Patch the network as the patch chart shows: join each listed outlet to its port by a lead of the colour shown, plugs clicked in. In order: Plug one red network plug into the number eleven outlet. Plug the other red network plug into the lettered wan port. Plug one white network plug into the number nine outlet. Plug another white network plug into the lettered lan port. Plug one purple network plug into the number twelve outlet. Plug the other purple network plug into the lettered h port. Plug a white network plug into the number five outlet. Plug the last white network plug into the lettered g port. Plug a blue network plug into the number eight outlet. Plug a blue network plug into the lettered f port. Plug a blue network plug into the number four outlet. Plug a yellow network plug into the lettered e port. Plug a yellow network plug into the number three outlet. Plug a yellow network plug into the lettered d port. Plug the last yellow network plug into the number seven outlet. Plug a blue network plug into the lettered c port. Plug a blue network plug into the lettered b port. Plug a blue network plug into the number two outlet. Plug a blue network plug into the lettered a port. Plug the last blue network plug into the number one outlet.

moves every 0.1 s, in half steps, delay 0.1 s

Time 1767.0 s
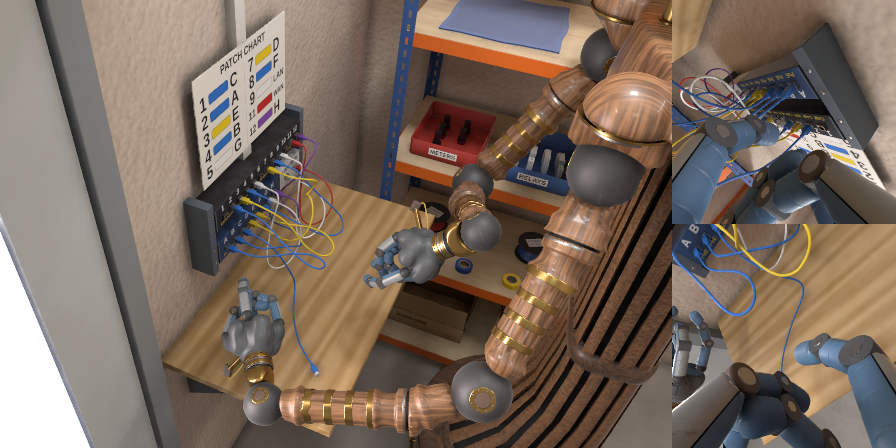C541 R534753499430567523561574471000t500518652i527500679m500476610r473500679e604746577 L463759485477495597404519478000t500467616i520501679m499508648r480501679e581737409

L538490475465496489500
L538490477465498489500
Rt500503497 L536494477467498487500t500499503
Rt500503498 L532496479467496487500
L528498481465498489500
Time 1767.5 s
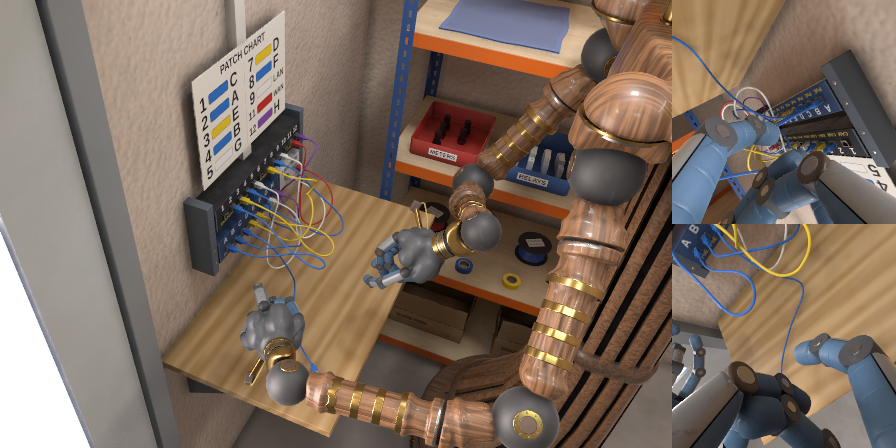C541 R534753499430567523561574471000t500518651i527500679m500476610r473500679e604746577 L473759477475530592408521468000t500467616i520501679m499508649r480501679e592726389

Rt500503498 L527502484465498489500t500499504
Rt500503498 L525506484465496489500
L523508484465496489500t500499505
Rt500505494 L521510484467498487500t500499506
L521510486467498487500e460420477
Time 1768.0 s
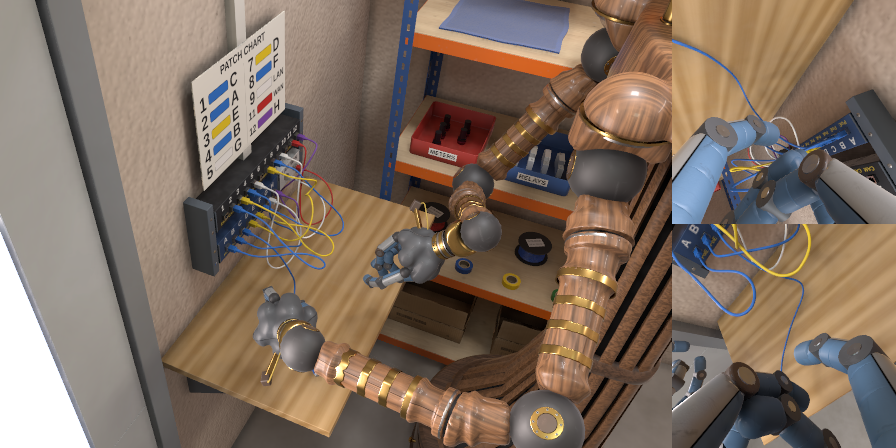C541 R534753499430567523561574471000t500517653i527500679m500476610r473500679e604746577 L479761472476558578411519458000t500467616i520501679m499508648r480501679e590703373

L521510488465496489500e456420484
L521510486465496489500t500499503e451420492
L521508486465496487500e446424501
L523510488465496487500
Rt500503497 L523512488465496487500t500499504
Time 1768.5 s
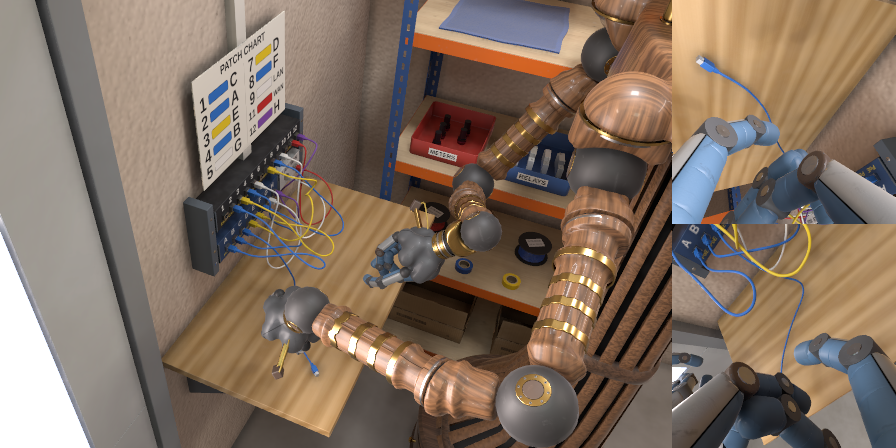C541 R534753499430567523561574471000t500518651i527500679m500476610r473500679e604746577 L485766466482584551415514449000t500467616i520501679m499508648r480500679e578681369

L521510486465496487500
Rt500503498 L521512488469494487500t500499505
L521514492471490489500t500499506
Rt500503498 L522516496475484490500
L522518498481478492500
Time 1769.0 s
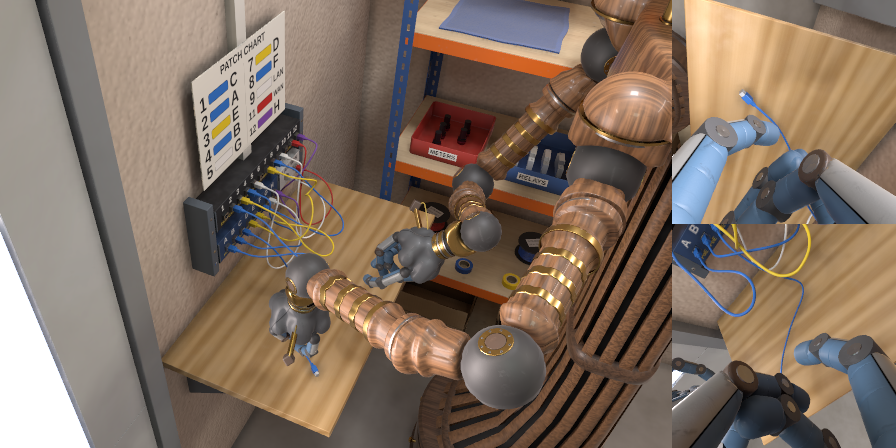C541 R534753499430567523561574471000t500517653i527500679m500475610r473500679e604746577 L491771462491597522420506440000t500467616i520501679m499508648r480500679e564666374

Rt500505494 L522522502487472491500t500499503
Rt500505493 L524524504491468493500
L523524506492466495500
L523524506492464495500t500499504
L525524506491464493500
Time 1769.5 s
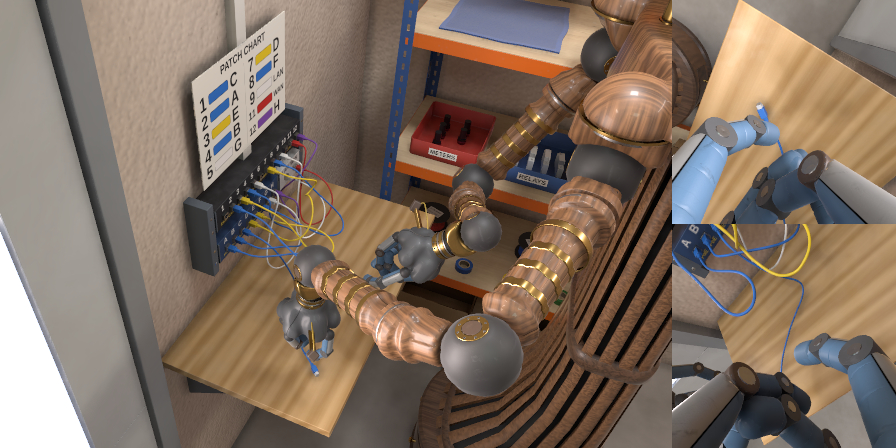C541 R534753499430567523561574471000t500518651i527500679m500476610r473500679e604746577 L496777461494599508440503420000t500467616i520501679m499508648r480500679e558667379

Rt500504497 L523524506491466493500t500499505
L519524508493466495500t500499506
Rt500503497 L519526508494466497500
Rt500503498 L517526509496464496500
L513528511498464498500t500499503
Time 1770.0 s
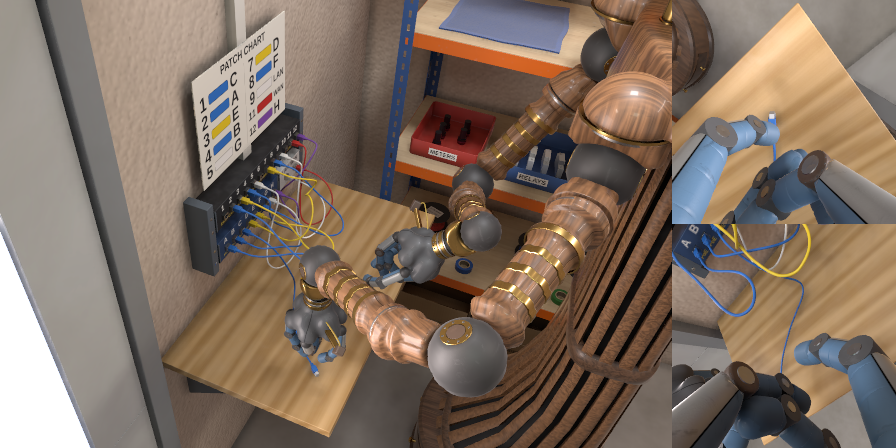C541 R534753499430568523561573471000t500518652i527500679m500476610r473500679e604746577 L502785463499600500470500404000t500467617i520501679m499508649r480500679e555674382

Rt500503498 L511530513498464498500
Rt500503498 L509530515498466500500
L507526513500470500500t500499504
Rt500505494 L507522511500472500500
Rt500505493 L505516508500480502500t500499505
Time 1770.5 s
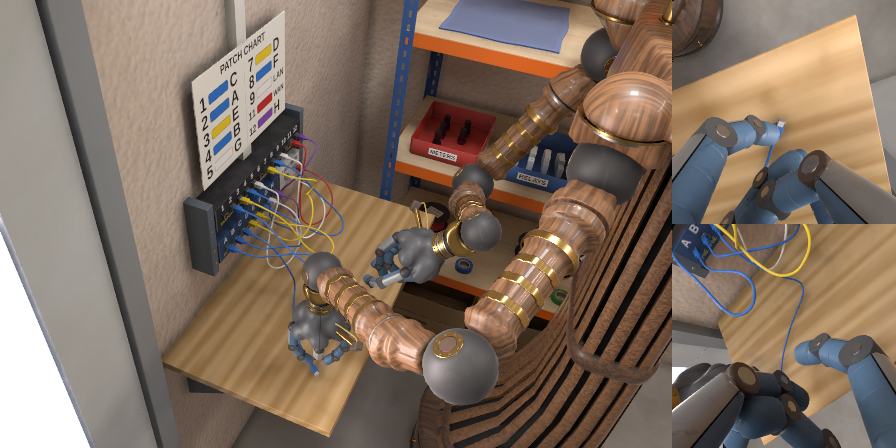C541 R534753499430568523561573471000t500517654i527500679m500476610r473500679e604746577 L504794466501600499504499400000t500467616i520501679m499508648r480500679e556684385

L507510507500486500500t500499506
Rt500504495 L504504504
hold
Lt500499503
hold
Rt500503497
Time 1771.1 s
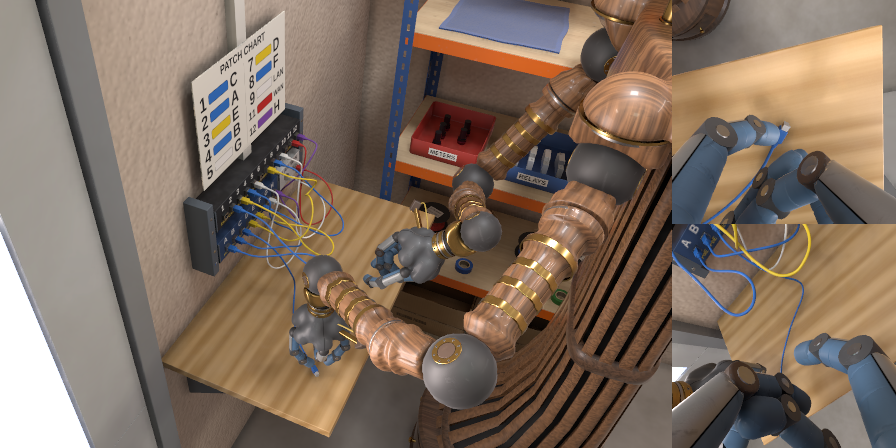C541 R534753499430567523561574471000t500518651i527500679m500476610r473500679e604746577 L505797467501600499515499401000t500467616i520501679m499508648r480500679e556688386

Rt500503498 L502502502500498502500t500499504
L500506504500494502500
Rt500503498 L499512508498490500500t500499505
Rt500503499 L495518510498488500500t500499506
Rt500504498 L495524510500486500500e505540516
Rt500505494 L495526510500486502500e521560514
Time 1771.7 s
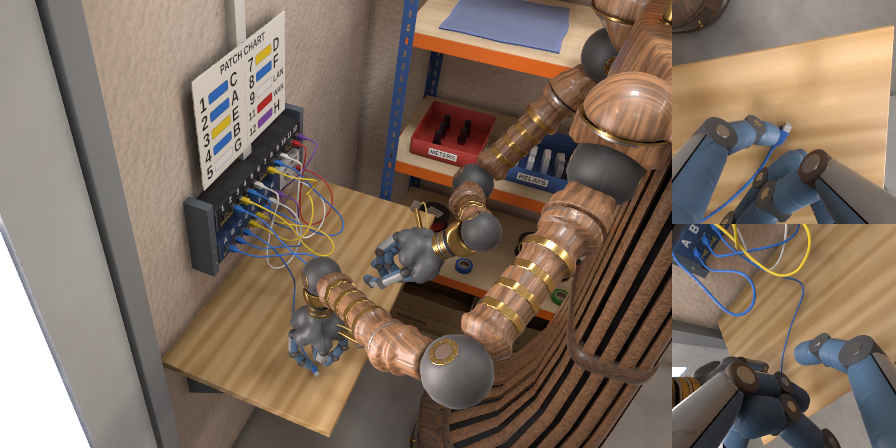C541 R534753499430567523561574471000t500517653i527500679m500476610r473500679e604746577 L504800468500600498522498402000t500467616i520501679m499508648r480500679e556691388

L497524508500488502500t500499503e522558516
L499520506500492502500e517546515
Rt500504495 L500518504e513538513
L500512504498498502500t500499504e513532511
Rt500503496 L502506504e513528509
